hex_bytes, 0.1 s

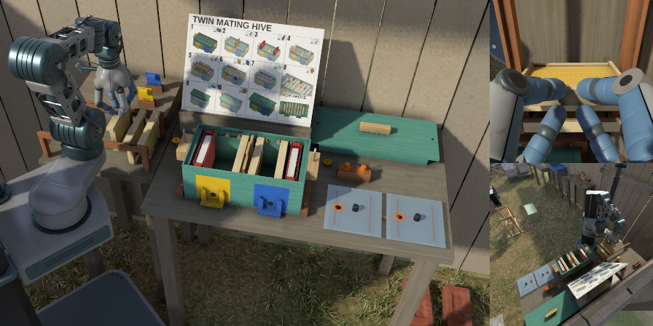R -363 1048 1285, 0 100 0, 83 0 56, 22, tips 0 -21 157, 21 0 157, 0 20 157, -20 0 156. Base. Camera 1223, 1 70 71, 100 -2 0

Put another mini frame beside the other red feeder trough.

8008016DE800800800F4B80081A7F37E68007F38007E67E781A8007F3800800800
